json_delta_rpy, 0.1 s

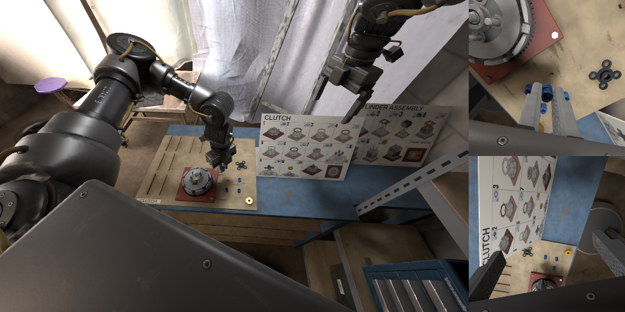R 591 -68 403, 0 0 -100, -71 -70 0, 110. L 435 223 123, 1 0 -100, 91 -42 1, 14. Base. Head 24 52. Camera 119 29 672, 56 25 -79, 41 -91 0

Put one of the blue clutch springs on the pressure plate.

{"left": {"position": {"x": -9.9, "y": 21.1, "z": 4.4}, "grip": 0.00}}
